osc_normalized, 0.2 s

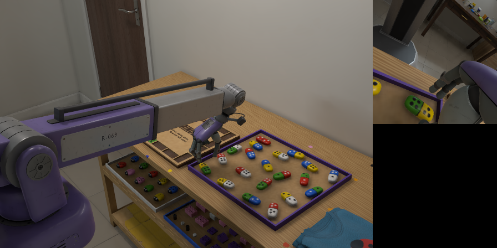R 674 96 65, 0 0 -100, -94 34 0, 45, tips 15 18 122, 24 78 123, 6 77 123, -9 31 79, -18 33 70. Base. Camera -158 -793 883, 56 67 -49, 74 -67 -6

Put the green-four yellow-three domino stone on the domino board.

[-0.009, 0.010, 0.002, 0.000, 0.000, 0.000, 0.05, 0.001, 0.019, -0.003, 0.000, -0.016, 0.000, 0.000, -0.018, -0.003, 0.000, 0.000, 0.000, 0.000, 0.000, 0.000, 0.000, 0.000, 0.000]
